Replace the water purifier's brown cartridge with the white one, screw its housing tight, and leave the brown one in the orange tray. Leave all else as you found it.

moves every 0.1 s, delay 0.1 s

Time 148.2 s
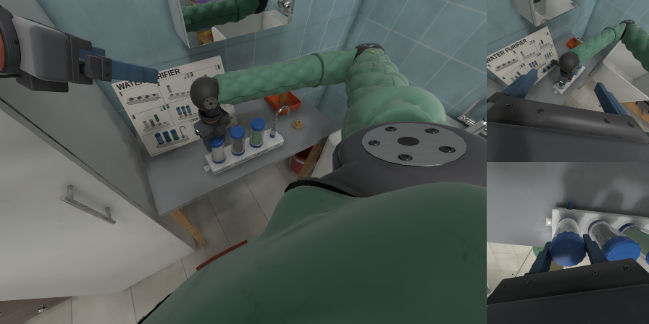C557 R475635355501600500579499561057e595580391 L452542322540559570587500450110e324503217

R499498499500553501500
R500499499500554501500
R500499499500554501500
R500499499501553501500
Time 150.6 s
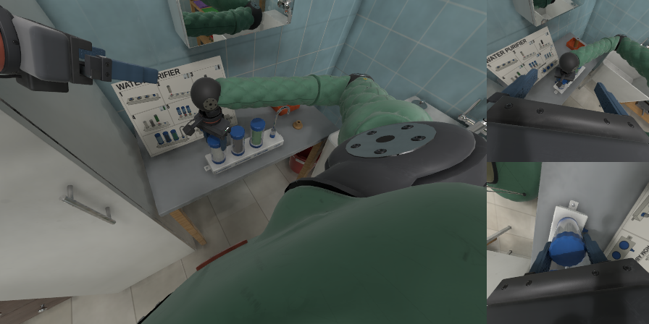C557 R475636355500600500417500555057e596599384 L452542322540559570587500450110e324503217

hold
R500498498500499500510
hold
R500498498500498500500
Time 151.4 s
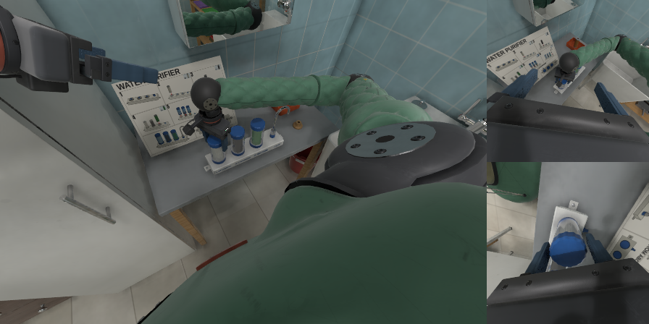C557 R475636355500600500410500544067e595598385 L452542322540559570587500450110e324503217

R500498499500451500500
R499498498500448500500
R499499498500446500500
R500499499500447500500
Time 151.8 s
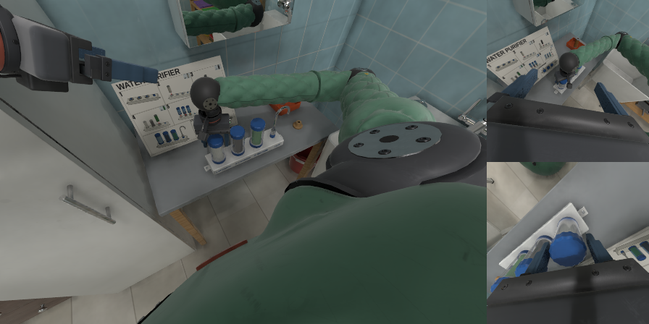C557 R475636355500600500403500475067e596594386 L452542322540559570587500450110e324503217

R500498499500447500500e498490505
R500498498500447500500
R500498499500447500500
R500499499500448500500
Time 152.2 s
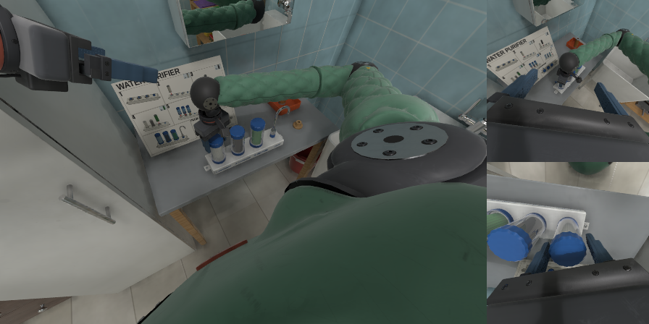C557 R475635355500600500448500414067e596590387 L452542322540559570587500450110e324503217

R500498499501447500500
R500498498501446500500
R500498499500446500500e498490504
R500499499500448499500
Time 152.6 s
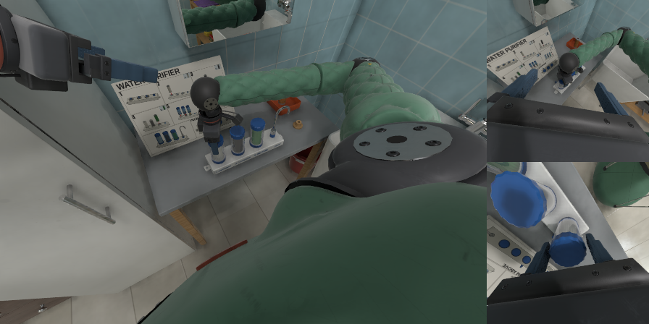C557 R475635355500600500522500403067e596586388 L452542322540559570587500450110e324503217

R500499499500448500500
R499499498500447500500
R500498498500448500500
R500498498500447500500
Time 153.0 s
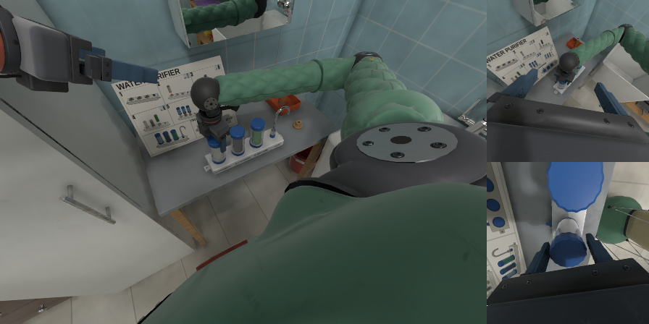C557 R475636355500600500584500445067e595584389 L452542322540559570587500450110e324503217

R500498499501448500500
R500499499501448500500e497491504
R500499499500448500500
R500498499500447500500
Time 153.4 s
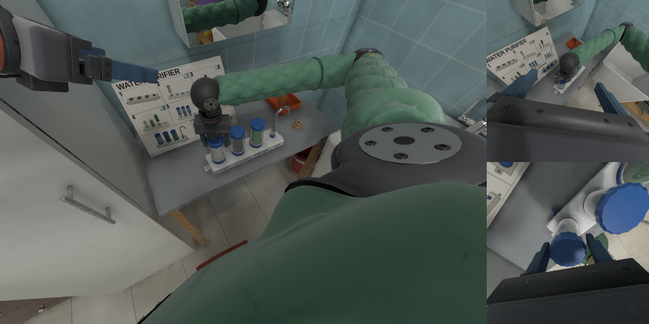C557 R475636355500600500598500518067e595580390 L452542322540559570587500450110e324503217

R500498499500448500500
R500498498500453500500
R500499498500462500500
R500498499501477500500
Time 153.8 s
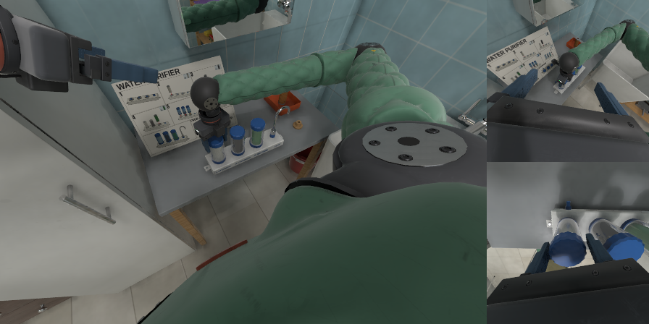C557 R475636355500600500563500578067e595578391 L452542322540559570587500450110e324503217

hold
R500498499500499500500
hold
R500499498500500500460
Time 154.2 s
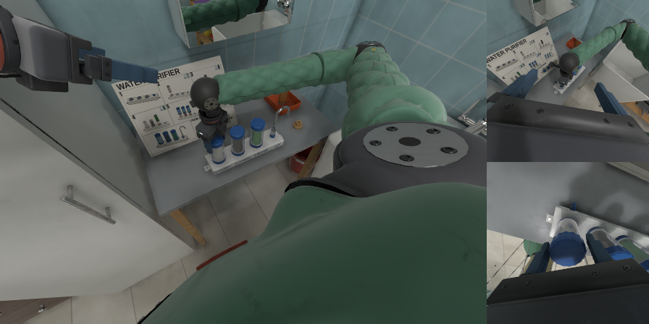C557 R475636355500600500552500586067e595578391 L452542322540559570587500450110e324503217

R499499498500500500460
R499499499500500500460
R499498499500500500490
R500498499500503500490
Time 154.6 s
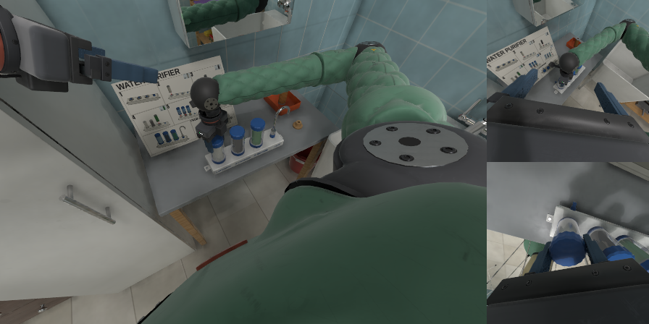C557 R475636355500600500552500586057e595578391 L452542322540559570587500450110e324503217

R500499499500515500490
R499499499500530500500
R499499499500543500500
R500499499500550500500e498504500
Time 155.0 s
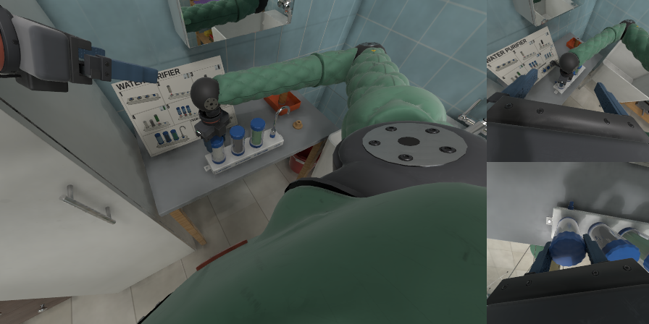C557 R475636355500600500568500573057e595579391 L452542322540559570587500450110e324503217

R500499499500554500500
R500499499500553500500
R500499499500554500500
R500499499500554500500
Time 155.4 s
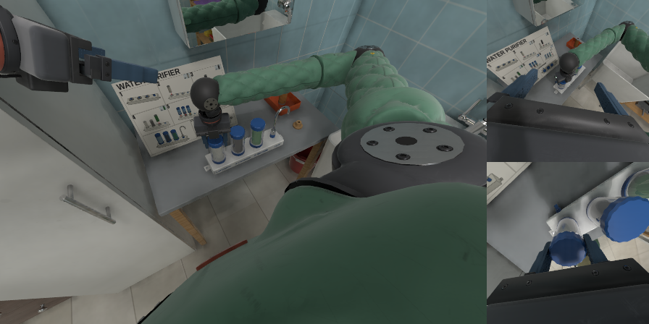C557 R475636355500600500600500499057e595582390 L452542322540559570587500450110e324503217

R500499499500554500500
R500499499500554500500
R500499499500554500500
R500499499500554500500e498506499
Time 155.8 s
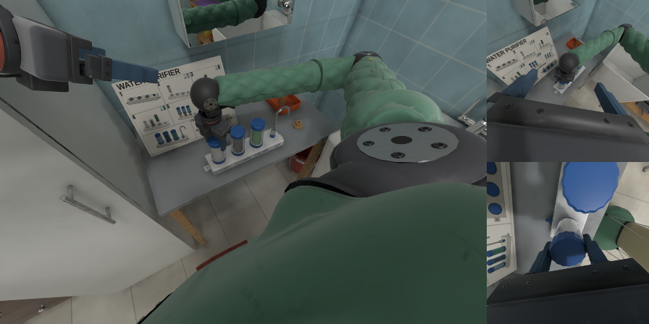C557 R475636355500600500570500429057e596586389 L452542322540559570587500450110e324503217

R500499499500553500500
R501499499500553500500
R501499499500554500500
R501499499500553500500
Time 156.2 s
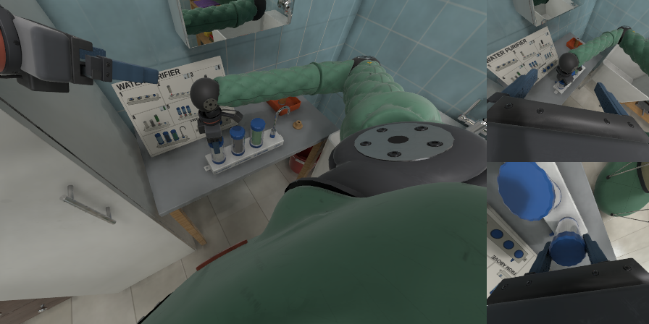C557 R475636355500600500500500400057e596589388 L452542322540559570587500450110e324503217

R501499499501553500500
R501499498501554500500e497509498
R501499498500554500500
R501499498501551500500
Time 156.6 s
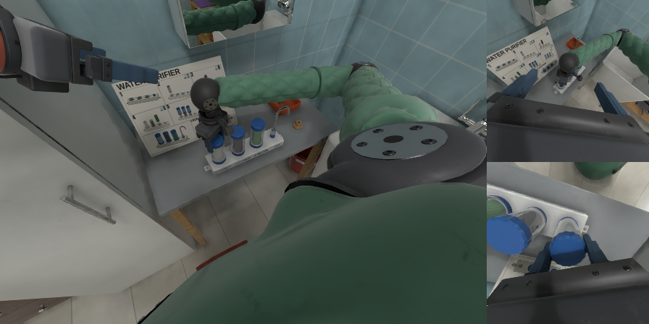C557 R475636355500600500431500428057e596592386 L452542322540559570587500450110e324503217

R501499498501544500500
R500499498500536500500
R500499498501528500500
R500499498501523500500
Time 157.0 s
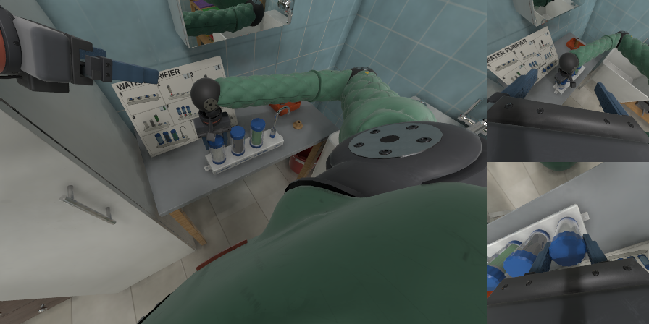C557 R475636355500600500402500480057e596595385 L453542322540559570587500450110e324503217

R500499498500520500500e497504500
R500499498500518500500
R500499498501516500500
R500499498500513500500
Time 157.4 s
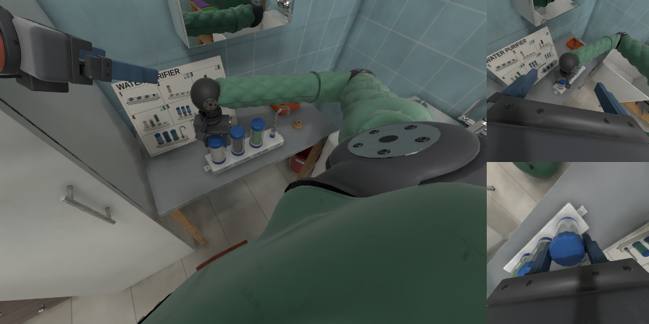C557 R475636355500600500400500507057e596596385 L452542322540559570587500450110e324503217

R500499498500510500500
R500499498500507500500
R500499498500505500500
R500499498500504500500
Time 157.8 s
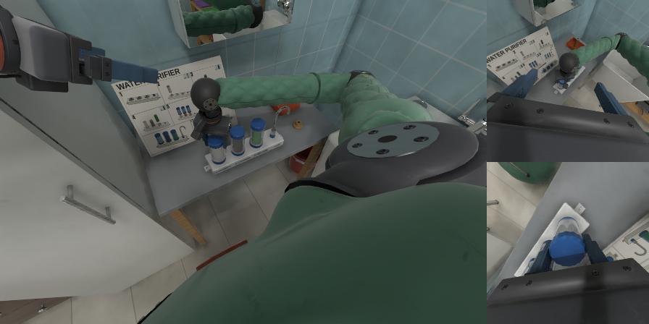C557 R475636355500600500402500519057e596597385 L452542322540559570587500450110e324503217

R500499498500505500500
R500498499500500500500
hold
hold
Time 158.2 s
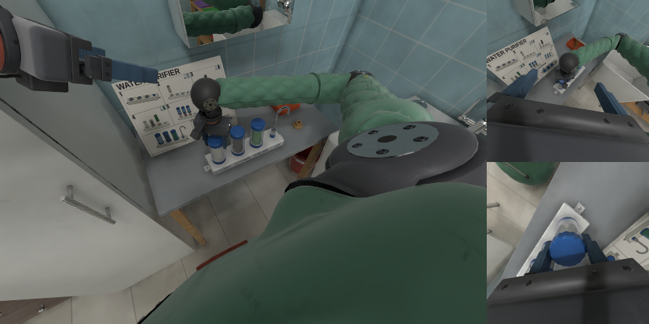C557 R475636355500600500402500520057e596597385 L452542322540559570587500450110e324503217

hold
hold
R500499499500499500513
hold
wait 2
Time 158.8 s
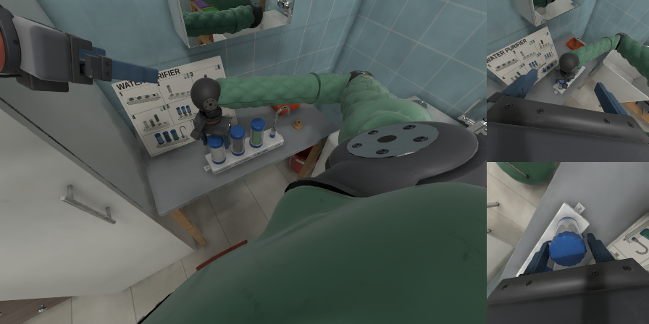C557 R475636356500600500402500520070e596597385 L452542322540559570587500450110e324503217

R500498498
R500493498
R500486498
R499474499501499500500
R499463499501496500500
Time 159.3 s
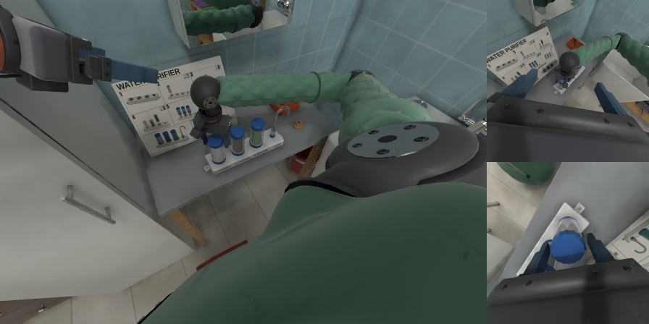C557 R475633355500600500402500519070e595595386 L452542322540559570587500450110e324503217

R497454501502487501500
R494448505503474502500
R494450505504469502500e489471514
R497454502505472502500e493463513
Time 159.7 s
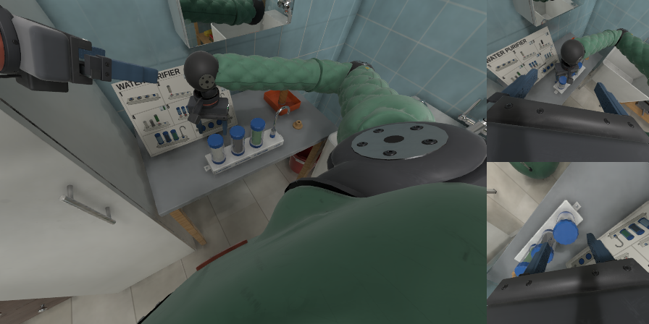C557 R473614357497600503400497494070e591587390 L452542322540559570587500450110e324503217

R501464498504480501500e497471509
R505477493502488500500
R505488493501494500500
hold
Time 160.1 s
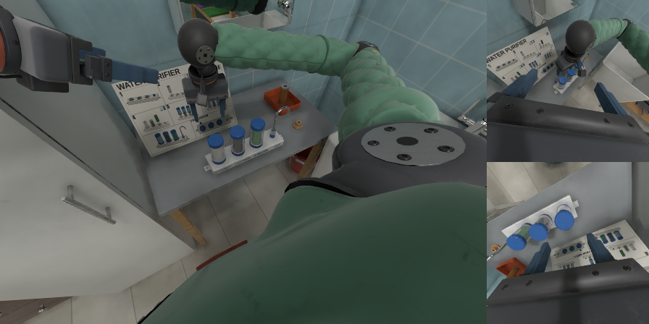C557 R474602356495600507405497469070e592578393 L452542322540559570587500450110e324503217

hold
R500499498500500500500
hold
hold
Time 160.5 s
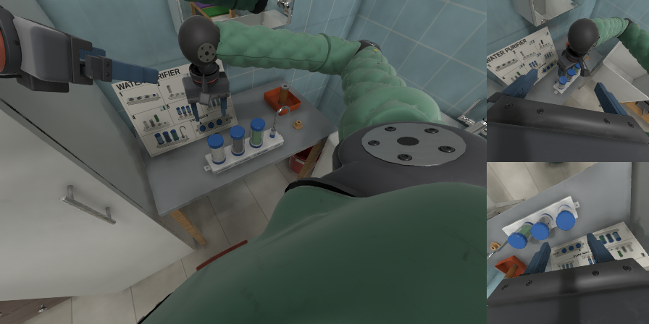C557 R474601356494600507405497468070e592578392 L452542322540559570587500450110e324503217

hold
hold
hold
hold
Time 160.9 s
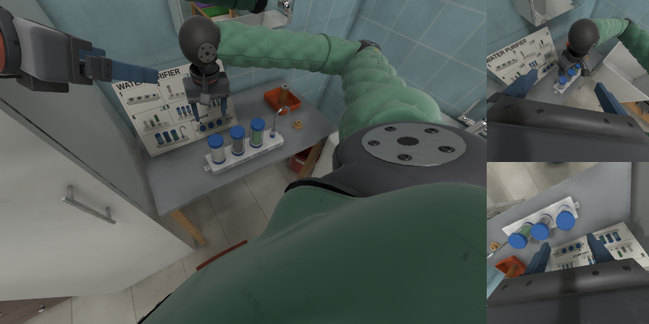C557 R474601356494600507405497468070e592578392 L452542322540559570587500450110e324503217

hold
hold
hold
hold
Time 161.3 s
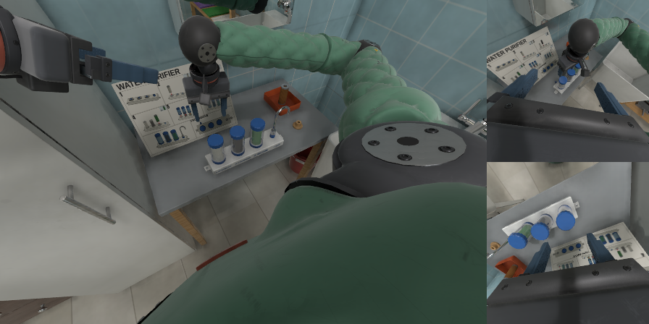C557 R474601356494600507405497468070e592578392 L452542322540559570587500450110e324503217

done
